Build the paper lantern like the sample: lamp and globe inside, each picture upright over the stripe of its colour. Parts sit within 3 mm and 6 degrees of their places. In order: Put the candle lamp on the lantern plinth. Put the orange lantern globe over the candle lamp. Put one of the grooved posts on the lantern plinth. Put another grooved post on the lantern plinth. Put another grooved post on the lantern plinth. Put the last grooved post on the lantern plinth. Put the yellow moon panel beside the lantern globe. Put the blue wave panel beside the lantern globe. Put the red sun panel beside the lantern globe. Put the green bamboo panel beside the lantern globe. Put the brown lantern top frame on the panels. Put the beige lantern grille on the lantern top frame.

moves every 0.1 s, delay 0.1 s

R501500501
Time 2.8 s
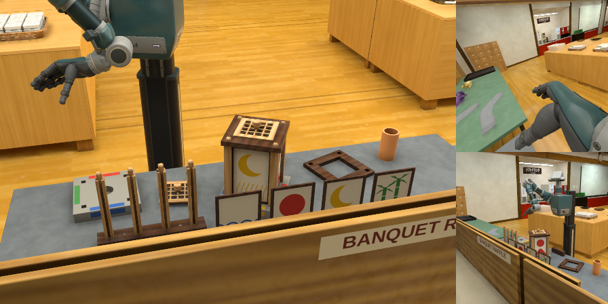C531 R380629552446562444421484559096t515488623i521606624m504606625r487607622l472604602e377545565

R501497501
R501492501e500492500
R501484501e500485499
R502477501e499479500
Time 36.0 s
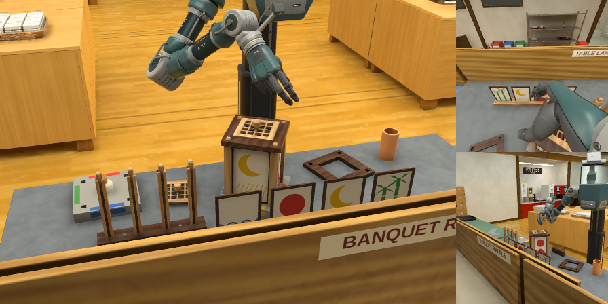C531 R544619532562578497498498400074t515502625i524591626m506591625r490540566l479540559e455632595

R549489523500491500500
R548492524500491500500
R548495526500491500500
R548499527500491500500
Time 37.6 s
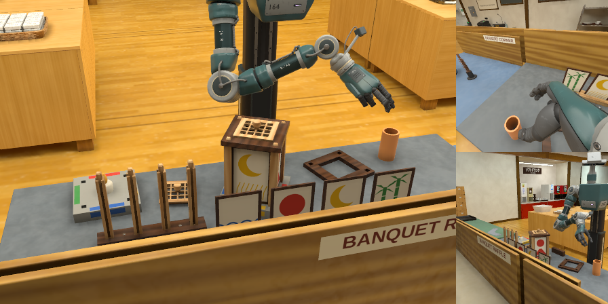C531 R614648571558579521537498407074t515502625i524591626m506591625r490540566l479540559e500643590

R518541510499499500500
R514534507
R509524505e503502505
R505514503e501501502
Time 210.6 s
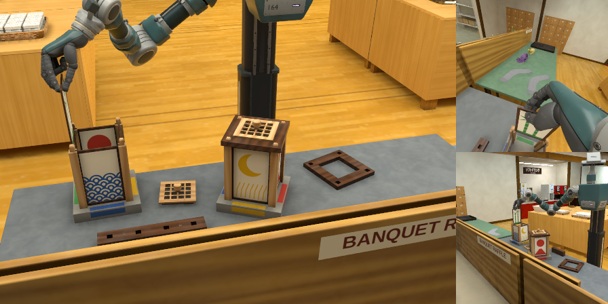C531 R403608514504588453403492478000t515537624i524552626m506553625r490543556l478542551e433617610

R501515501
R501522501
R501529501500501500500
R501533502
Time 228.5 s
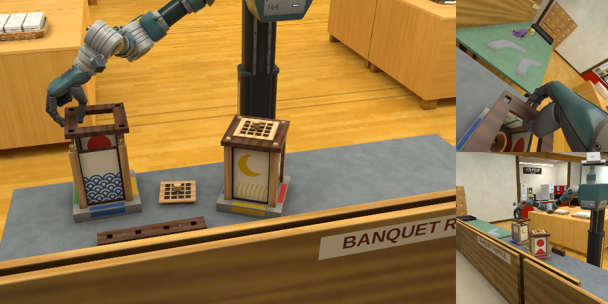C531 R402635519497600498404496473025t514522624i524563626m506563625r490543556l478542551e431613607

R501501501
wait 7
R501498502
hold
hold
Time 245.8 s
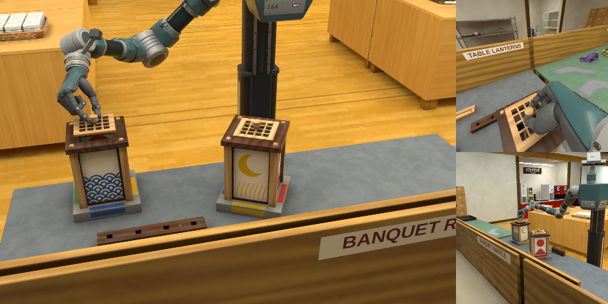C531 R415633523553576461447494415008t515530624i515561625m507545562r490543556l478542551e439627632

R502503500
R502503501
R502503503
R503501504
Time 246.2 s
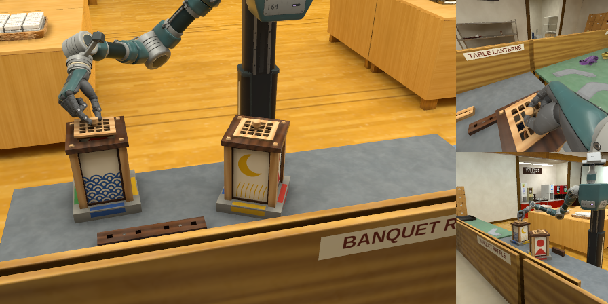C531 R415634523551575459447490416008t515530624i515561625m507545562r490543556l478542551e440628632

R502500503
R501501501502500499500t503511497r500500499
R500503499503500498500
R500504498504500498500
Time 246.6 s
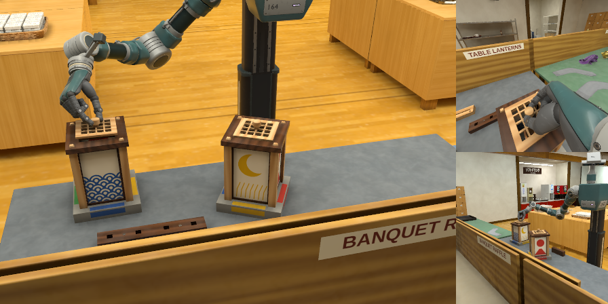C531 R416635524552576460447492416008t515530624i515561625m507545562r490543556l478542551e441628633

R500504499
R500502499502500499500
R500501500
hold
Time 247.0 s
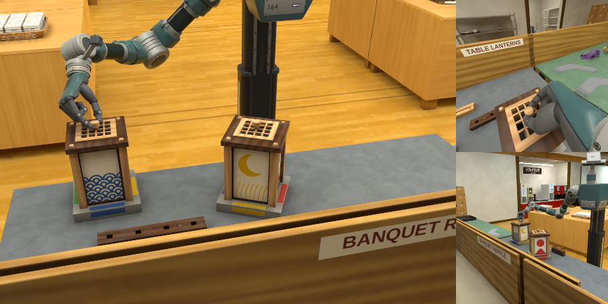C531 R415637523554576463447497415008t516530624i515561625m507545562r490543556l478542551e439627631

hold
Rt501511497
hold
hold
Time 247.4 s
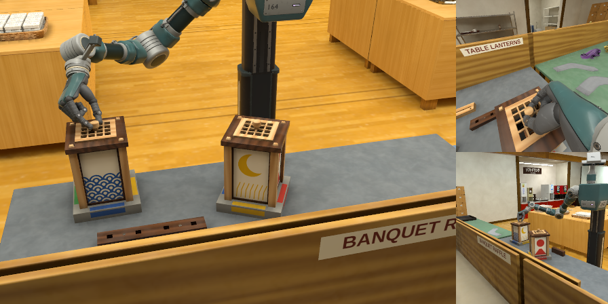C531 R415637523554576464447497415008t516530624i515561625m507545562r490543556l478542551e439627631

Rt501506499i501495499
Rt501500500i500499500
Rt500499500i500501500
Rt500499500i499502500
Rt500498500i500502500
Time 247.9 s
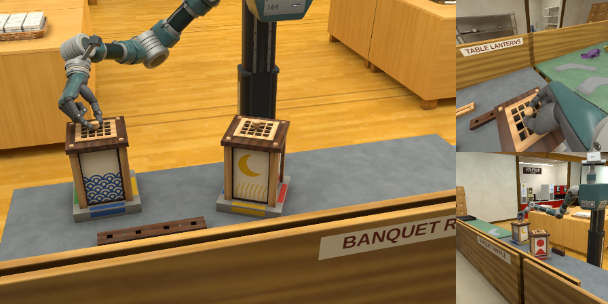C531 R415637523554576464447497415011t516528624i515563626m507545562r490543556l478542551e439627631

Rt500497500i500503500
Rt500492500i500509500m500499504r500500503l501498502
Ri500510500r500499504l500499502
Rm500499509r500498507l501498506
Rl500500504
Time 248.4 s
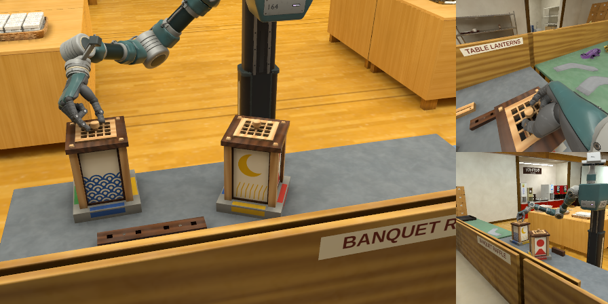C531 R415637523554576464447497415022t516521624i515572626m507544566r490542559l478541553e439627631

Rm499500506r500500504l500499503
Rt499500500m499500503r500500502l500500502
Rm500500502r500500502
Rl500500502
Rm500500501r500500502
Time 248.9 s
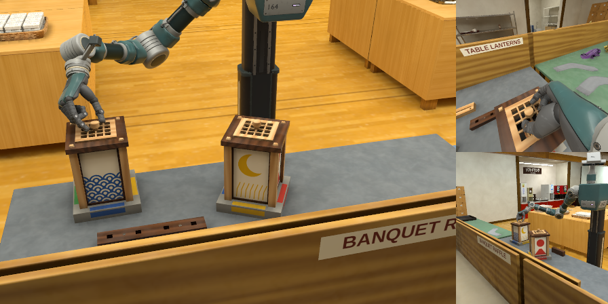C531 R415637523554576464447497415024t515520624i515574626m506543574r490541565l478540558e439627631

R501498501r500499501
R500497501
R499494502l501499501
R498489503
R496482504
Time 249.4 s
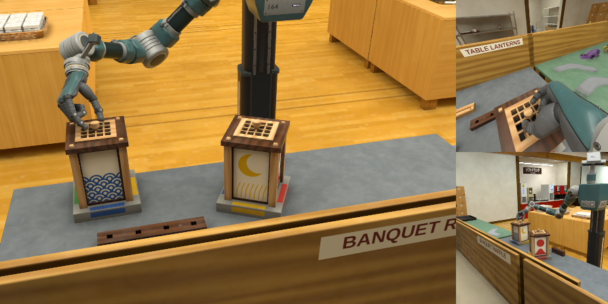C531 R414635523554576464447497415024t515520624i515574626m506543574r490540566l479539559e439627631

R495474504
R496467504
R498462502
R500460501500501500500
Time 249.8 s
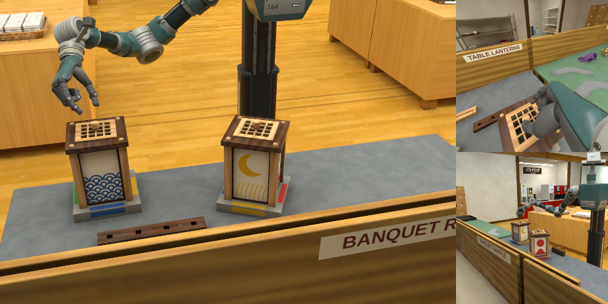C531 R412624525554576464447497415024t515520624i515574626m506543574r490540566l479539560e435623630

R501463501
R501469501
R500477500
R501486500
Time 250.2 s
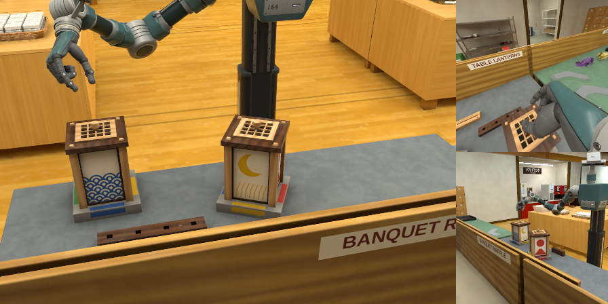C531 R412609525554576463446497416024t515520624i515574626m506543574r490540566l479539560e431617628

R501492501
R501496501
hold
hold
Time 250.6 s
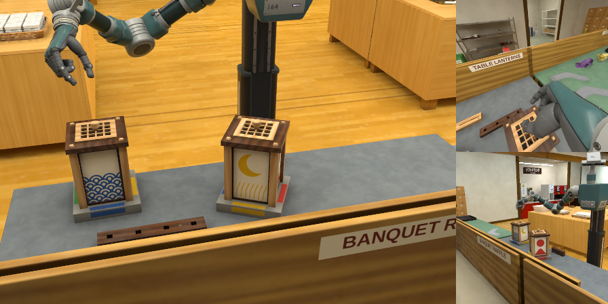C531 R412606525554576463446497416024t515520624i515574626m506543574r490540566l479539560e430616627

hold
hold
hold
hold
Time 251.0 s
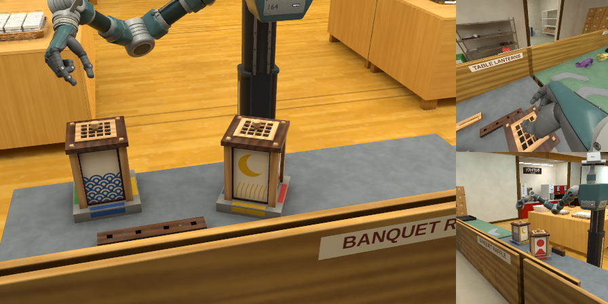C531 R412606525554576463447497416024t515520624i515574626m506543574r490540566l479539560e430616627

hold
hold
hold
hold
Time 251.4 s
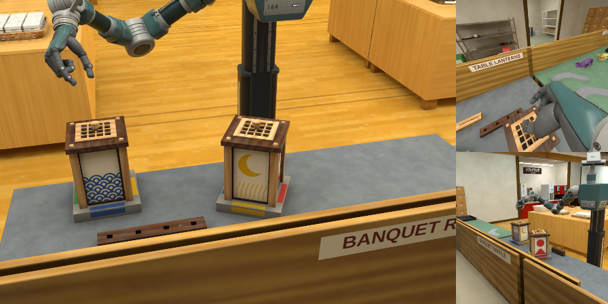C531 R412606525554576463447497416024t515520624i515574626m506543574r490540566l479539560e430616627

done
